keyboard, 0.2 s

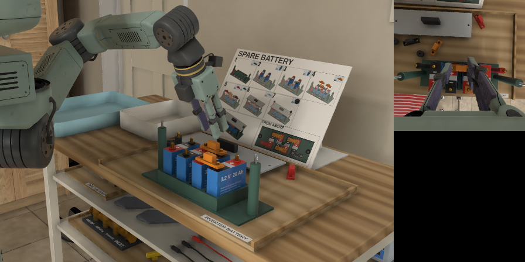R 38 306 981, 31 90 31, 71 0 -70, 34. Base. Camera 471, 1 31 95, 100 -2 0

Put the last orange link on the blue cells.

> r5 w15 q7 z6
